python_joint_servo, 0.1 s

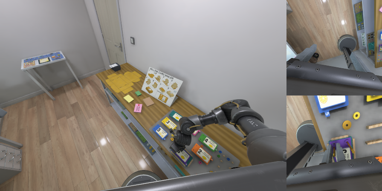R joints 60 39 -116 113 -54 -38 -57, 310 -264 45, 0 0 -100, 55 -84 0, 15. L joints -1 134 11 121 -71 42 134, 349 468 570, 0 0 -100, 0 -100 0, 110. Torso joints 921. Base. Head -7 46. Camera 130 -10 818, 69 -9 -72, -12 -99 0
right.servo_j([1.046, 0.689, -2.019, 1.972, -0.950, -0.662, -0.990])
right.gripper.move(0.015)
left.servo_j([-0.011, 2.339, 0.200, 2.117, -1.234, 0.725, 2.331])
left.gripper.move(0.110)
torso.move(0.921)
base.move(0.000, 0.000, 0.000)
head.move(-0.124, 0.802)

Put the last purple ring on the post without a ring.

right.servo_j([1.033, 0.687, -2.018, 1.952, -0.932, -0.663, -1.012])
right.gripper.move(0.012)
